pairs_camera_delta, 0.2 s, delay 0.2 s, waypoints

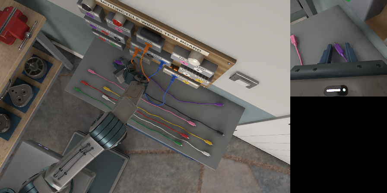R -130 -166 1361, -47 -52 71, 80 -59 10, 32. Base. Camera 1335, 0 -16 -99

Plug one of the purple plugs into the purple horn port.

position x=+0 y=+0 z=-1 rotation rx=+0.0 ry=-0.4 rz=+0.6 grip=-32 | base forward=+0 left=+0 turn_left=+0.0
